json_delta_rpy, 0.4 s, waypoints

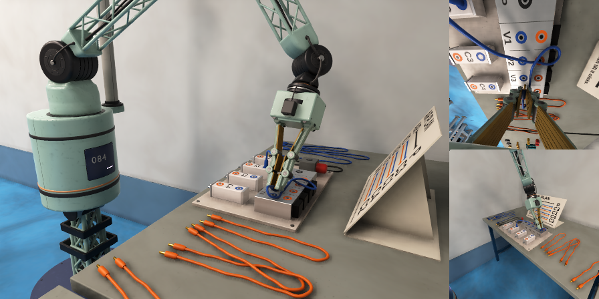R 807 15 888, -7 -48 -88, 99 -15 0, 11. Base. Camera 1077 -735 1208, -48 83 -29, 87 50 0

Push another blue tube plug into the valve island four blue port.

{"arm": {"position": {"x": 0.1, "y": 0.0, "z": -0.1}, "rotation": {"roll": 0.0, "pitch": 0.1, "yaw": 0.0}, "grip": 0.12}, "base": {"forward": 0.0, "left": 0.1, "turn_left": 0.0}}
